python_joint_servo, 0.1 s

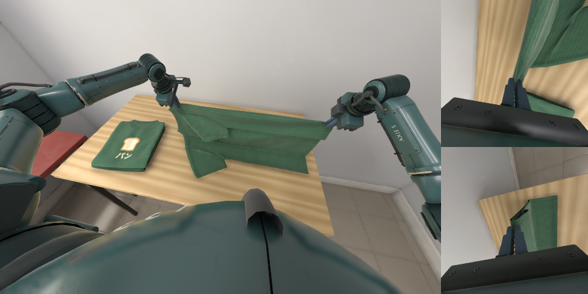R joints 51 37 -33 85 -137 89 -68, 612 -305 255, 45 0 -89, -89 -1 -45, 4. L joints 79 51 -80 83 68 -69 -54, 613 322 251, 43 2 -90, -90 -2 -43, 4. Torso joints 504. Base. Head 12 50. Camera 105 16 627, 63 13 -77, 21 -98 0
right.servo_j([0.887, 0.646, -0.572, 1.485, -2.384, 1.554, -1.187])
right.gripper.move(0.004)
left.servo_j([1.371, 0.890, -1.398, 1.450, 1.182, -1.206, -0.947])
left.gripper.move(0.004)
torso.move(0.504)
base.move(0.000, 0.000, 0.000)
head.move(0.210, 0.872)

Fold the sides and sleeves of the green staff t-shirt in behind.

right.servo_j([0.871, 0.654, -0.571, 1.504, -2.385, 1.552, -1.178])
right.gripper.move(0.000)
left.servo_j([1.361, 0.900, -1.400, 1.469, 1.173, -1.200, -0.934])
left.gripper.move(0.000)
head.move(0.208, 0.869)
